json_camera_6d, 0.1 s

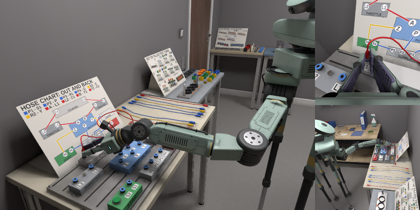R -268 178 862, -88 37 29, 13 -40 91, 11. Base. Camera 579, -3 -92 -40
{"arm": {"position": [-0.268, 0.178, 0.862], "rotation": [-0.457, -0.837, -0.301, 0.133, -0.399, 0.907], "gripper": 0.011}, "base": [0.000, 0.000, 0.000]}

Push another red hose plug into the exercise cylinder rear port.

{"arm": {"position": [-0.268, 0.176, 0.861], "rotation": [-0.451, -0.840, -0.302, 0.133, -0.398, 0.908], "gripper": 0.024}, "base": [0.000, 0.000, 0.000]}
